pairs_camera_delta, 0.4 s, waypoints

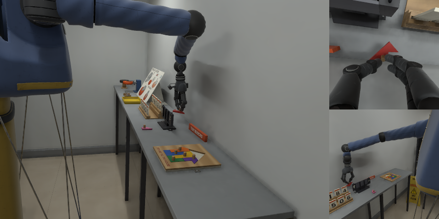R 107 -17 1609, 5 94 34, -32 -30 90, 10, tips 0 -17 177, 15 11 177, -15 20 178. Base. Camera 1321, 5 -97 -25

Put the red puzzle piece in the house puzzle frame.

position x=+9 y=-39 z=-122 rotation rx=+1.3 ry=-24.5 rz=-6.2 grip=-10 thumb thumb_x=+0 thumb_y=+4 thumb_z=-1 index index_x=+0 index_y=-6 index_z=-2 middle middle_x=+0 middle_y=+0 middle_z=+0 | base forward=+0 left=+0 turn_left=+0.0
